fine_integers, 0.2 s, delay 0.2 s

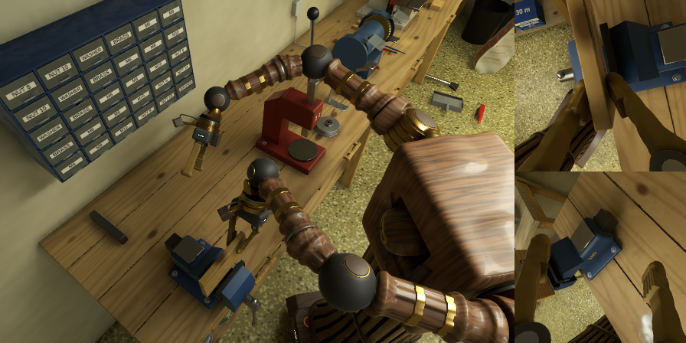R 607 -328 246, 44 55 -71, -20 -71 -67, 100. L 509 -88 218, 37 37 -85, 71 -70 0, 14. Camera 518 287 977, -10 -62 -78, -99 15 1
60717,-32782,24564,-23666,4518,-4564,10000,50872,-8805,21830,-26168,-10918,-7423,1365

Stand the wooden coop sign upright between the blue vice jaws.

60700,-32810,24555,-23679,4501,-4558,10000,50811,-8750,21254,-26158,-10903,-7425,12
